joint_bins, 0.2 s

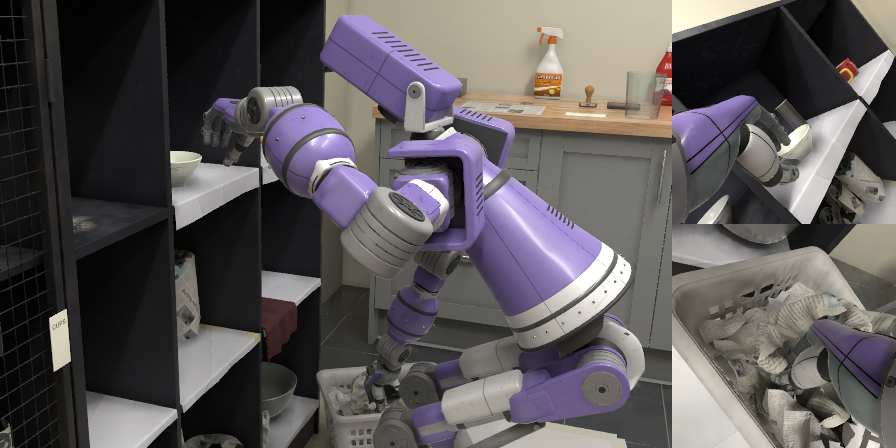R joints 54 31 -73 35 9 -21 102, 326 -371 178, -26 12 -96, 73 -62 -28, 0, tips 16 48 124, 23 56 127, 4 42 123, -12 47 122. L joints 125 98 -50 130 114 -41 -6, 467 236 996, 52 -31 -80, -57 57 -59, 30, tips 15 -24 125, 21 -69 126, 4 -69 125, -13 -69 122. Torso joints 175. Camera -152 1439 1245, 31 -91 -27, -94 -33 2

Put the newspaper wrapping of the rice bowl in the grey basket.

128 128 128 128 128 128 128 0 126 106 138 130 146 135 126 142 132 126 141 130 128 128 128 128 128 128 128 79 128 128 128 128 128 128 128 128 128 128 128 128 128
